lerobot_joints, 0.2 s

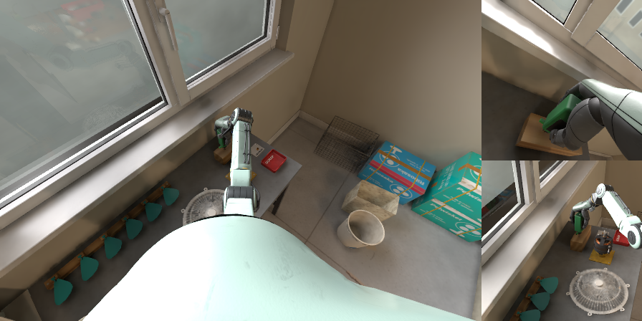R joints 9 33 68 23 -71 -37, 769 -11 158, 0 2 -100, 89 45 1, 40, tips 20 25 149, 31 84 150, 9 85 150, -13 51 67. Torso joints 766. Base. Head -8 56. Camera 101 -9 935, 56 -7 -83, -13 -99 0
{"j1.pos": 8.6, "j2.pos": 32.8, "j3.pos": 67.8, "j4.pos": 23.0, "j5.pos": -70.6, "j6.pos": -37.0, "grip.pos": 35, "thumb_x.pos": 20.3, "thumb_y.pos": 25.2, "thumb_z.pos": 148.8, "index_x.pos": 31.5, "index_y.pos": 84.3, "index_z.pos": 150.2, "middle_x.pos": 9.0, "middle_y.pos": 84.5, "middle_z.pos": 149.9, "ring_x.pos": -13.5, "ring_y.pos": 51.3, "ring_z.pos": 67.1, "t1.pos": 766.3, "forward.pos": 0.0, "left.pos": 0.0, "turn_left.pos": 0.0, "pan.pos": -7.5, "tilt.pos": 55.9}

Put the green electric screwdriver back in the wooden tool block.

{"j1.pos": 8.6, "j2.pos": 32.8, "j3.pos": 67.8, "j4.pos": 23.0, "j5.pos": -70.6, "j6.pos": -37.0, "grip.pos": 40, "thumb_x.pos": 20.3, "thumb_y.pos": 21.2, "thumb_z.pos": 148.7, "index_x.pos": 31.5, "index_y.pos": 89.2, "index_z.pos": 150.2, "middle_x.pos": 8.9, "middle_y.pos": 89.6, "middle_z.pos": 149.9, "ring_x.pos": -13.5, "ring_y.pos": 50.8, "ring_z.pos": 69.1, "t1.pos": 766.3, "forward.pos": 0.0, "left.pos": 0.0, "turn_left.pos": 0.0, "pan.pos": -7.7, "tilt.pos": 56.0}
